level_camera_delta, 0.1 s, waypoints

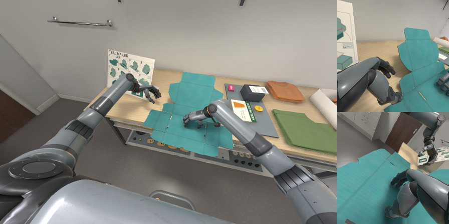R 153 591 394, -1 100 -2, -95 0 30, 63, tips 12 10 123, 27 89 125, 6 89 124, -16 89 121. L -83 515 565, 59 72 -37, -48 -6 -88, 53, tips 17 -12 123, 27 -81 124, 6 -81 124, -16 -82 121. Base. Camera 1409, 0 76 65, 100 0 0

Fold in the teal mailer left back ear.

R503514494497501501504t505496501i500498499m500499501r500500500 L511541503500501515501t500500500i500500500m500501499r500500500 B500500500
